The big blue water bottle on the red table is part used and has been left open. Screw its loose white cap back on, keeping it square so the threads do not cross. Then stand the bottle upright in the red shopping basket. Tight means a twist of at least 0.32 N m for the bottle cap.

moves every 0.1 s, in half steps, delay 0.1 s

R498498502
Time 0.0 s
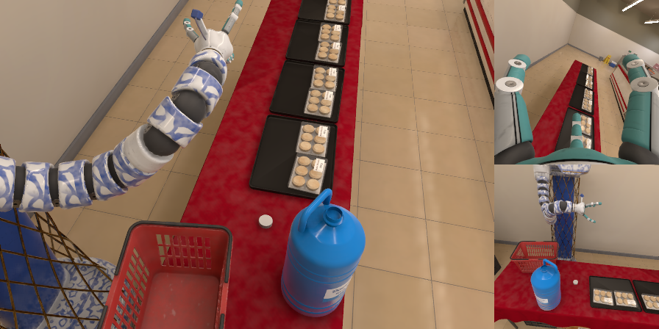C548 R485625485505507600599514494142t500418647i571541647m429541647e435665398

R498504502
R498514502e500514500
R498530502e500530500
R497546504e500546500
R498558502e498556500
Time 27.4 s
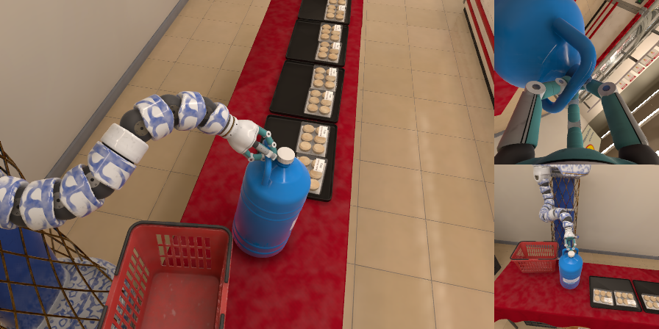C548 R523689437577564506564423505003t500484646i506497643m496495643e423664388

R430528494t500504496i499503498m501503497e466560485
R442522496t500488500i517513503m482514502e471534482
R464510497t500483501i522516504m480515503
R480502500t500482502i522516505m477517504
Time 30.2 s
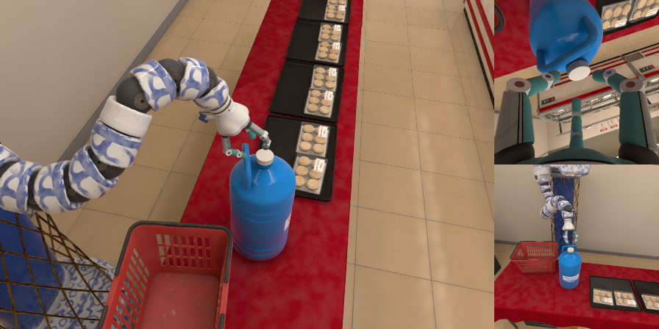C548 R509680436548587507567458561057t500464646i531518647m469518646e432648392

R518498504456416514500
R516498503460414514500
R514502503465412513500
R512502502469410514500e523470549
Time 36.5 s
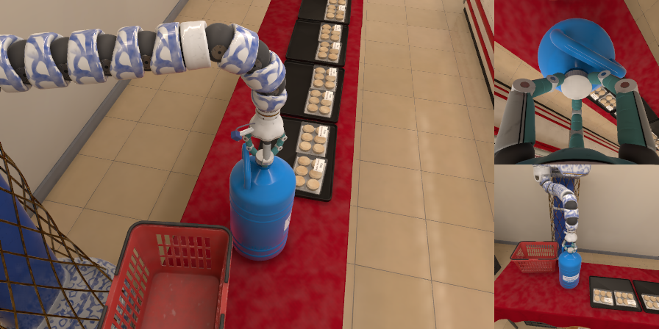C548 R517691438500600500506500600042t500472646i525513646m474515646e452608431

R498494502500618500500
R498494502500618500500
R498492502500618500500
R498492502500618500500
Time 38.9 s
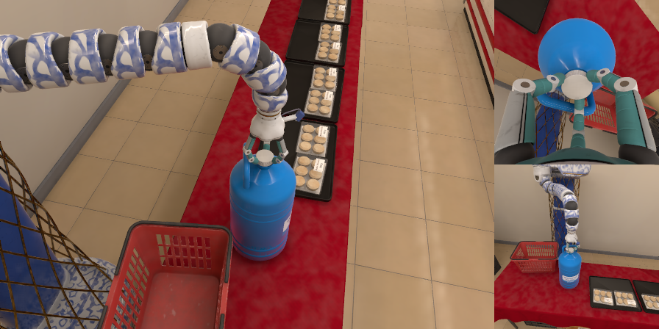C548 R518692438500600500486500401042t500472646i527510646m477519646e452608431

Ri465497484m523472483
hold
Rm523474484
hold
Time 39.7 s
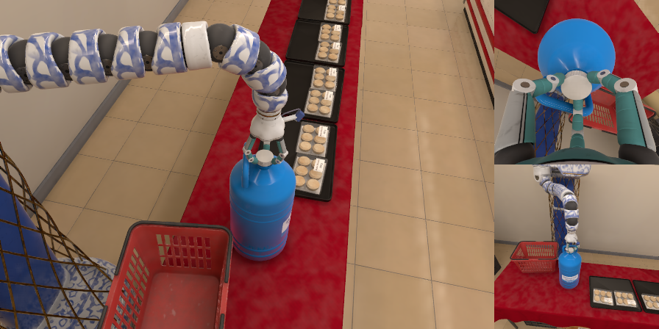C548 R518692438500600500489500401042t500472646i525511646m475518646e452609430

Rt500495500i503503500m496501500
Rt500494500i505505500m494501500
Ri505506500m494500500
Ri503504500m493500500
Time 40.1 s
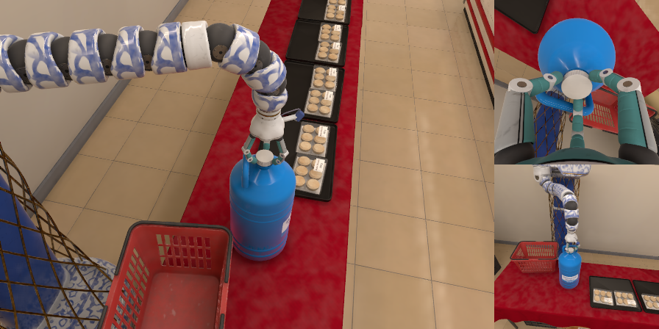C548 R518692438500600500488500401049t500468646i529513646m473519646e452608430

Rm493500501
R496496501i499501500m492500501
R496492501
R496482501m492501501
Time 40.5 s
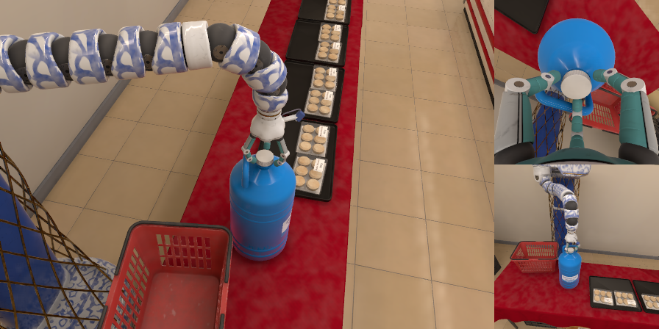C548 R518692438500600500488500401056t500464646i532518646m471518646e453608430

R496472501m492501501
R496466501m494501501
R498466500t500500501m497501501
R498476500m504500500
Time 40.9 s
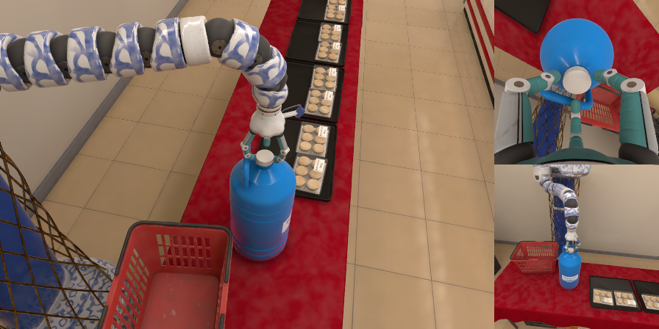C548 R517688438500600500488500401060t500464646i532519646m463519647e452606431

Rm506500499
hold
Rm503499500
hold
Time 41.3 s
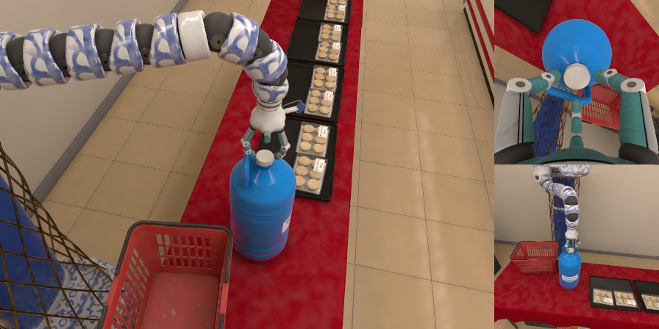C548 R518685438500600500487500401058t500464647i532519646m468519646e452605431

hold
hold
hold
R498500500
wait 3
R498500502500486500500
R498502502500468500500
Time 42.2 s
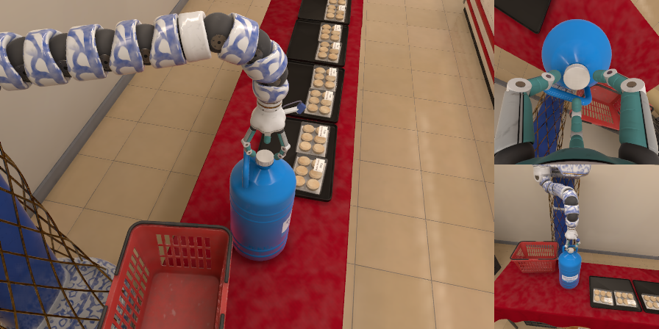C548 R518685438500600500487500401057t500464647i532519646m469518647e452605431

R498504500500440500500
R496506499500418500500
R496508499500406500500
R496512499500408500500
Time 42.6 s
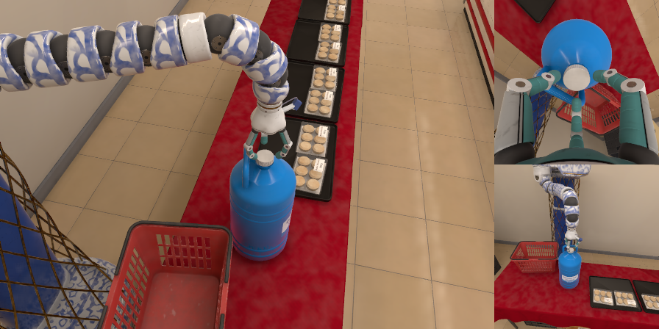C548 R518686438500600500517500401057t500464647i532519646m469518647e452606430

R496518499500430498500
R496522499500456498500
R496522499500480500500
R498516500t500506500i496498501m505497500
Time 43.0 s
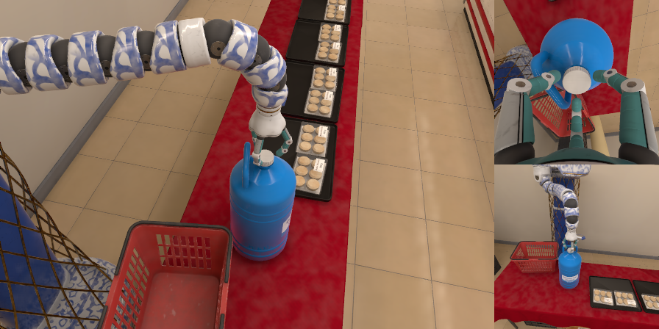C548 R517689438500600500558500419057t500464647i532519646m469518647e452609431

hold
R498504500t500506500i496497500m505497500
Rt500501500i495497500m505497500
Ri495497500m501500500
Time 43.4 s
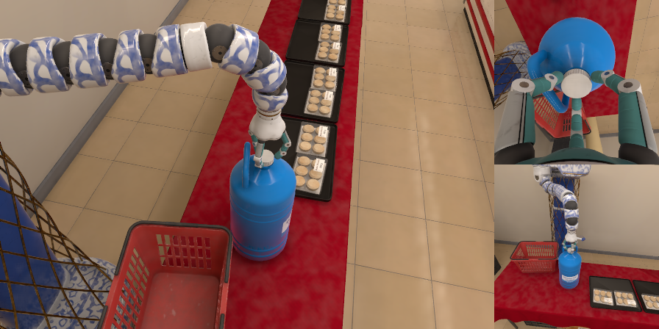C548 R518691438500600500561500421048t500469647i528517647m473516647e452610430

Ri495497500
Rt500511497i490494496m512493496
Rt500520492i479488489m523486489
Rt500527488i471483483m531482482
Rt500525489
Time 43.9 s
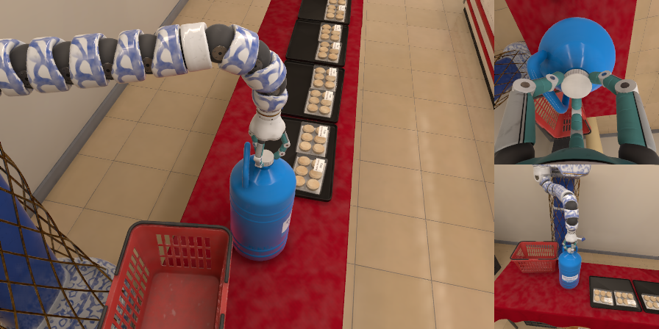C548 R517692438500600500561500421043t500470647i525515647m474515647e452610430

Rm529483483
Rm529483484
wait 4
R498494500
hold
hold
R498494500500514498500
R498494500500526498500
R498494502500538500500
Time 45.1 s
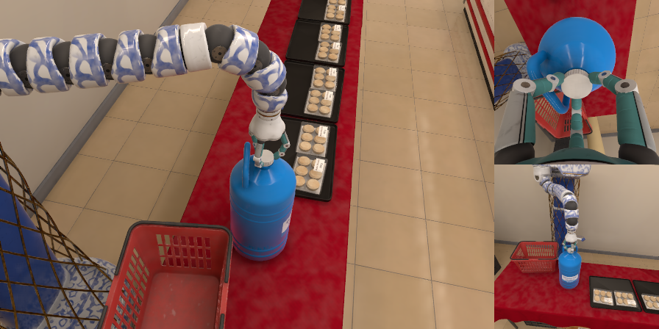C548 R517692438500600500558500418042t500471646i525514646m475515646e452610430

R498494500500540500500
R498496500500542500500i469487483m526481484
R496496497500540500500i467489483m523480485
R495496497500534500500
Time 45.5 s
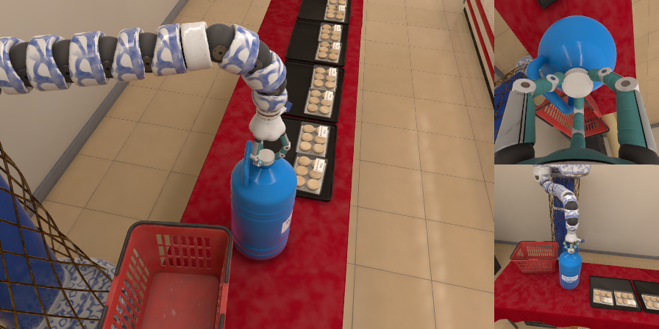C548 R518692438500600500538500408042t500471646i529511647m480518646e452610431

R495496497500526500500i464491483m520476486
R496498499500496500500i464493483m519475486
Ri463493482m519474485
Ri463493482m519473485
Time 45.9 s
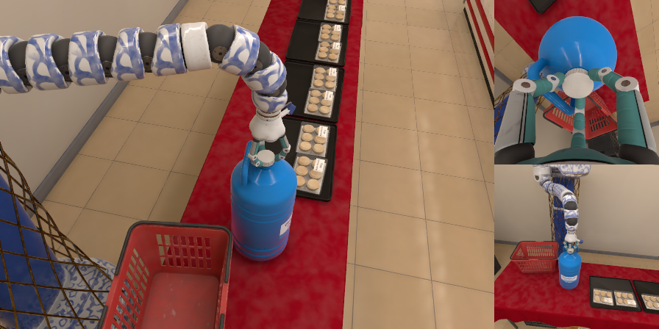C548 R518692438500600500531500405042t500472646i529511646m480518646e452609430

hold
hold
Rt500517494i474493489m516481490
Rt500505498i492498498m505494498
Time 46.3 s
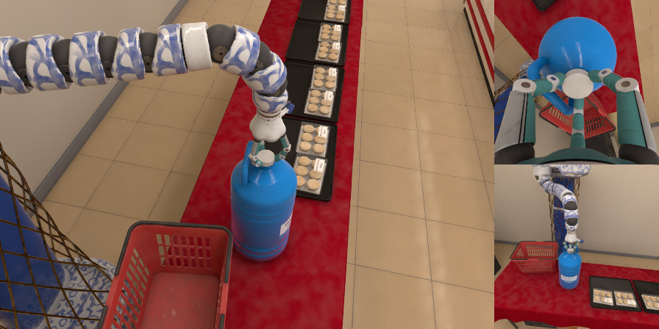C548 R518692438500600500534500406042t500472646i528512646m478517646e452609430

Rt500499500i501501500m499501500
Rt500497500i502502500m497501500
Rt500495500i503503500m494502500
R498498502t500493500i503505500m491501500
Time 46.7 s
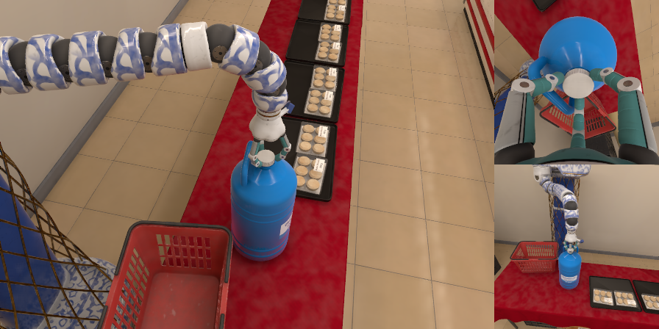C548 R517692438500600500533500406048t500469646i531513647m476519646e452609430

Rt500495500i502506500m493500500
Ri500503500m496499500
Ri499501500
R498496500m499499500
R498492500
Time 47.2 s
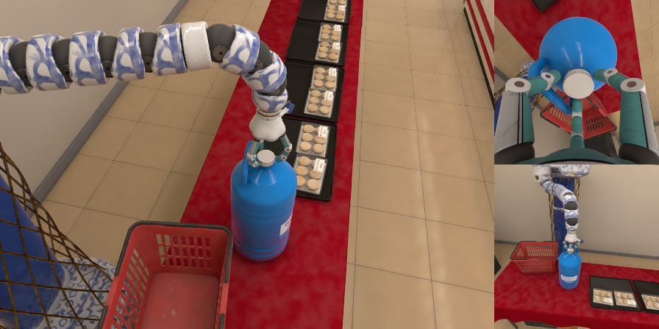C548 R518692438500600500533500405058t500464646i533519647m469519646e453609430

R496480499i499500500
R496470499
R496464501
R498466500
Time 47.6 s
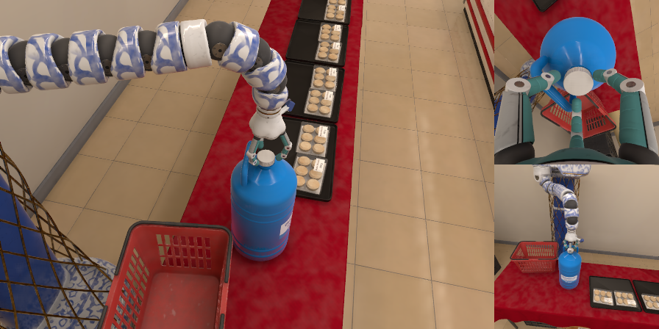C548 R517690438500600500533500405057t500464646i532518647m468519646e452608430

R498476500
hold
hold
hold
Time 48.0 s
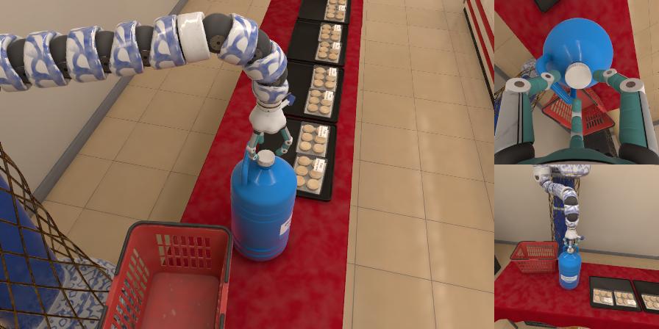C548 R517685438500600500533500405057t500464646i532518647m468519646e452606431

R496496501499490496500t500504500i495497500m504498500
R494494501497480493500
R487492504495464487500t500504500m504498500
R483490503493454482500t500502500i496498499m503498500
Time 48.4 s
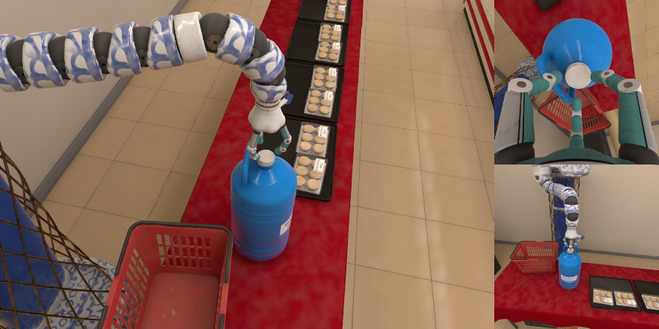C548 R517685438502600500539499408050t500467646i528516647m471517646e450607431

R479490502490446480500t500510497i488493495m512493496
R475490501488444477500t500504499i494497498m505497499
R479486502488448477500t500499501i503501501m499501501
R482492500489462484500i507504503m494503502e447542498
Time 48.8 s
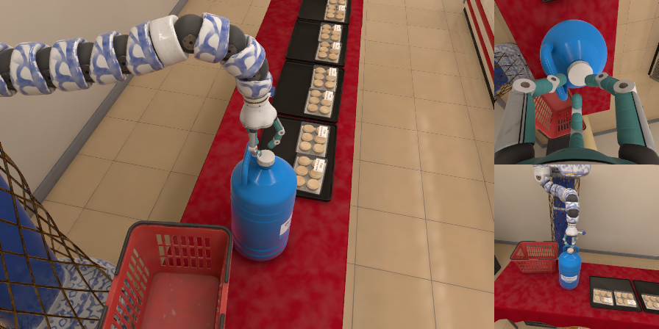C548 R515683438513599497562490422033t500474645i520512644m479513644e439614435

R490490500492476488500e469532492
R494494499493486493500e484532487
R496494499497492493500e495538475
R494494501497492493500e502548462
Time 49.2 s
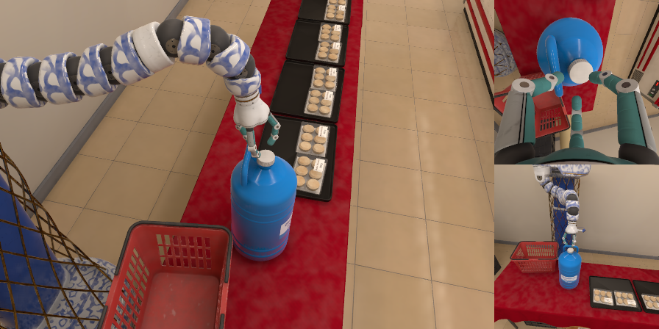C548 R513682438522597495574480436046t500469647i526515647m473515646e432620434

R492496500497490495500e505550454
R490500500497488495500e505544454
R489500502496488497500e504534462
R491498502497490495500e501528465
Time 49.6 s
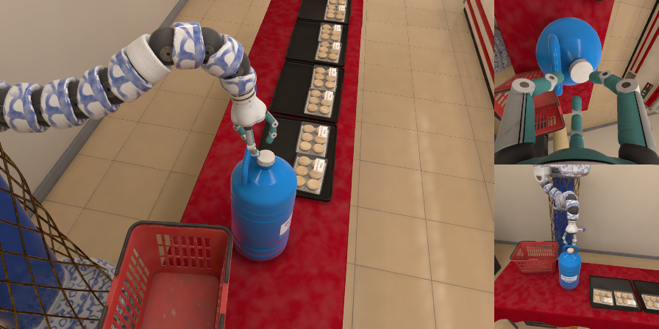C548 R512681438526596495577476441046t500469647i527515647m473516646e432628427

R491496502497490495500e502522470
R492498500497490495500e500520469
R490496500495488493500e499522465
R485498501492484490500e497532453
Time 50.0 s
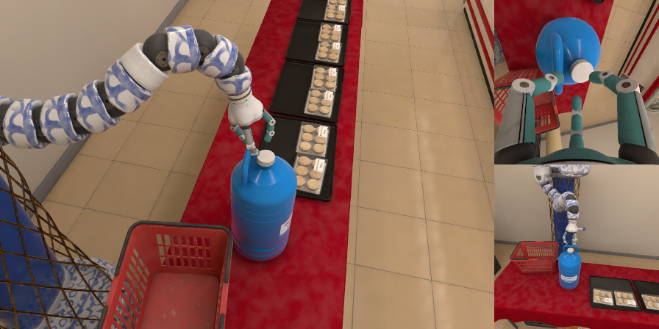C548 R511681439530595494580472447046t500469647i527515647m473516646e431632421

R482496500489478485500e494538440
R477496504487472483500e491538435
R473498503486470479500e486538430
R469498504483468474500e479536431
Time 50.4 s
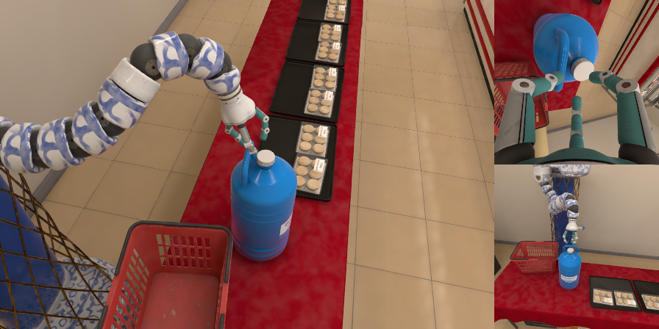C548 R509680438539592492583461460046t500469647i527515647m473516646e430638412

R469504504482470470500e475548432
R468514506480476465500e470560445
R471522504483484462500
R473526505486488460500
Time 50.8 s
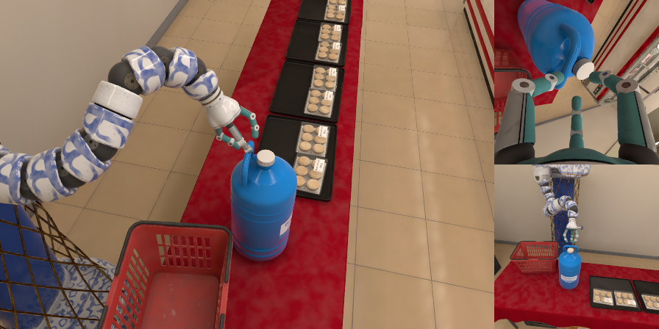C548 R504681439557582489579442480046t500469647i527515647m473516646e426646400

R476526505489492463500
R480522506492492470500e461584490
R487514505494496478500e471574502
Re483554505
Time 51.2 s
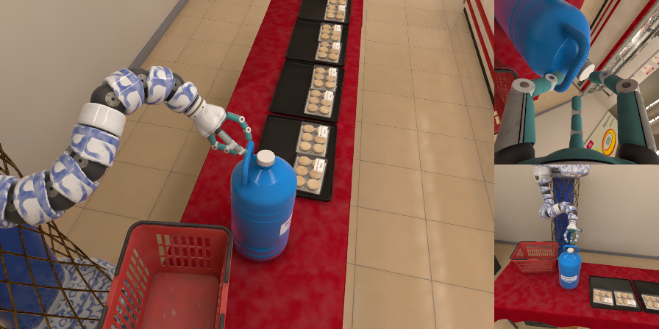C548 R501685439572568487567427488046t500469647i527515647m473516646e418657395

R496502501
R498498500498500498500
hold
hold
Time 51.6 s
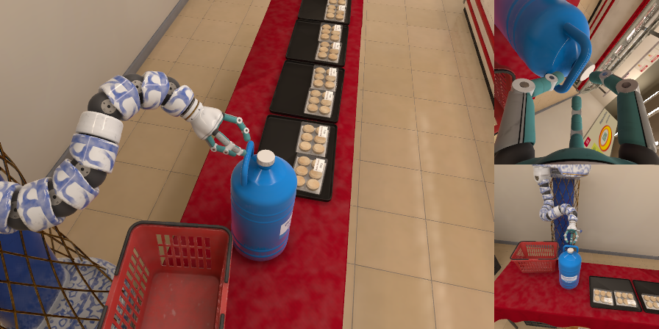C548 R500686439575564487563423489046t500469647i527515647m473516646e417664395

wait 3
R499500504
hold
hold
R498500502
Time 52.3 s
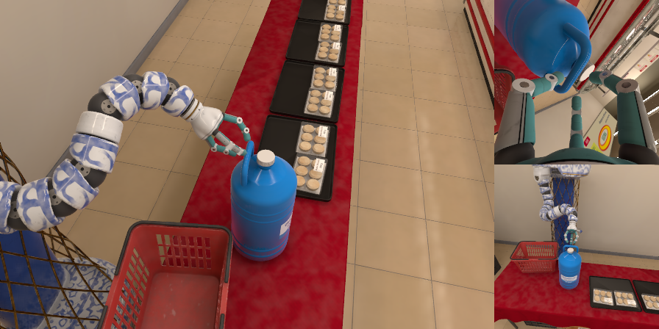C548 R500686440576564487563423490046t500469647i527515647m473516646e416664396

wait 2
R502504500
R508508500e501514506
R517516497e498526508
R523524496t500506500i495497500m504498500e502528511
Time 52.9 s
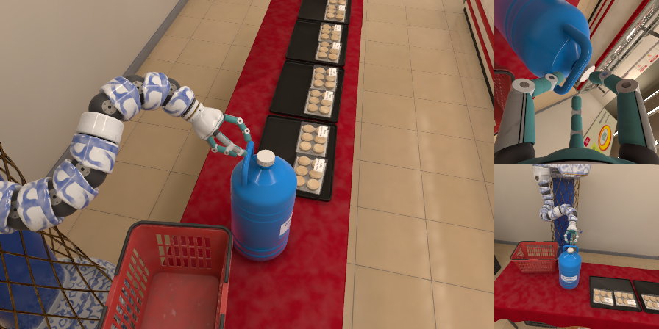C548 R501687440576564487563423490046t500469647i527515647m473516646e416664396

R525524495e503522507
R521520496t500506500i495497500m504498500
R512512500t500506500i495497500m504498500
R506508501t500505500i495497500m504498500
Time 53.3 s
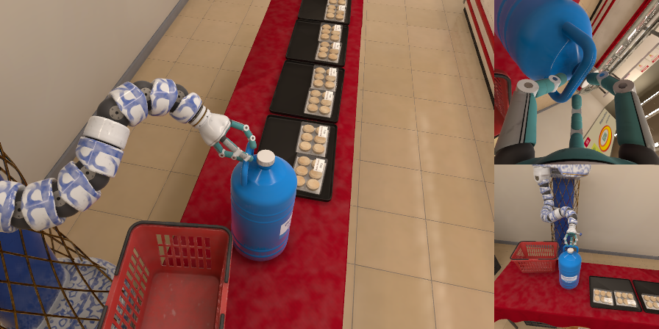C548 R505691439575564487564423489036t500475647i522513647m476514646e417668397

Rt500506500i495497500m504498500
R500504500t500506500i495497500m504498500
R500504502t500506500i495497500m504498500
R502504500t500500499i495497499m504497500
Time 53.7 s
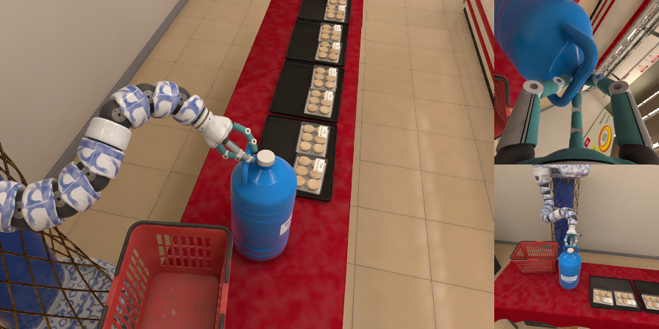C548 R506692439576564487563423490027t500480647i518510647m480512646e417669397

R502504500i494496499m504497500
R502504500i494496499m504497500
R500506500m504497500
R500506500i495496500m504497500
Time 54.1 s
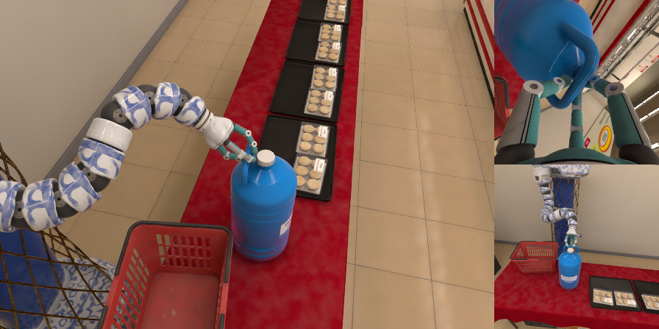C548 R507693438576564487563423490019t500481646i513508647m484510647e417670398

Ri495496499m505497499
R500504500i495495499m505496499
R500504500i494495499m505496499
Ri494495499m505496500
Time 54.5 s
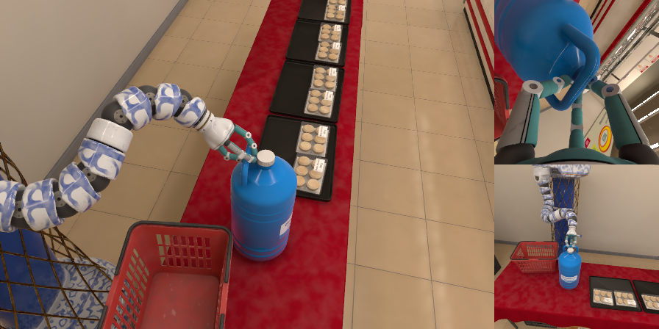C548 R507694439576564487563423490015t500481646i510507648m488508647e417670398

Rm505496499
Rm506495499
Rt500503499i492494496m507494496
R498504498t500512495i481488487m518488488
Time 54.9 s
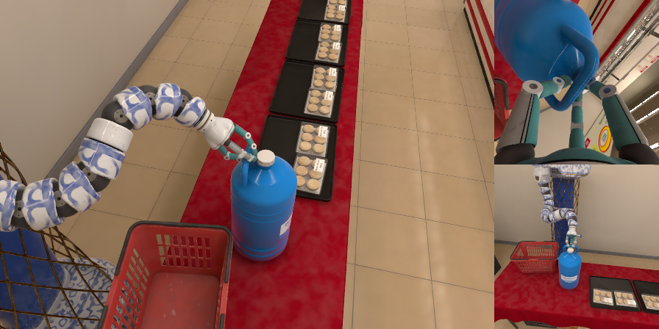C548 R508693439576564487563423490011t500481646i508506648m490507648e417670398

R498502498t500520490i472482477m527483478
R501496496t500520489i469481474m528482476
R509488498i471484476
R521482496500500500500m526487479
